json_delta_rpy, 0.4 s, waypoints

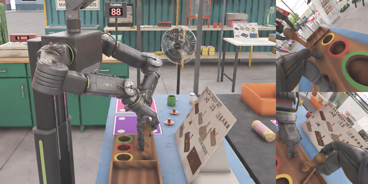R 455 -178 165, -2 -2 -100, 81 59 -2, 29, tips 10 19 104, 20 61 105, 5 60 105, -8 34 50, -17 33 45. L 394 -65 42, 1 -3 -100, -34 94 -3, 81, tips 13 9 102, 20 -89 104, 5 -89 105, -9 -34 55, -18 -33 50. Base. Camera 768 -1231 670, -30 90 -31, 95 31 0

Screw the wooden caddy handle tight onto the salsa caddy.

{"right": {"position": {"x": 1.6, "y": 2.7, "z": 0.7}, "rotation": {"roll": 0.9, "pitch": -1.1, "yaw": -24.2}, "grip": 0.38, "thumb": {"thumb_x": 0.4, "thumb_y": -1.7, "thumb_z": 0.1}, "index": {"index_x": 0.2, "index_y": 1.1, "index_z": 0.1}, "middle": {"middle_x": -0.6, "middle_y": 0.2, "middle_z": 0.2}, "ring": {"ring_x": 0.0, "ring_y": -0.1, "ring_z": 0.4}, "little": {"little_x": -0.1, "little_y": 0.0, "little_z": 0.5}}, "left": {"position": {"x": -0.2, "y": 1.9, "z": -10.5}, "rotation": {"roll": 1.5, "pitch": 0.9, "yaw": 0.4}, "thumb": {"thumb_x": 2.8, "thumb_y": -1.7, "thumb_z": 0.6}, "index": {"index_x": 0.0, "index_y": -0.2, "index_z": 0.1}, "middle": {"middle_x": -1.8, "middle_y": 2.8, "middle_z": 1.9}, "ring": {"ring_x": -0.1, "ring_y": 0.0, "ring_z": -0.8}, "little": {"little_x": -0.5, "little_y": 0.0, "little_z": -0.5}}, "base": {"forward": -0.1, "left": 0.1, "turn_left": 0.0}}
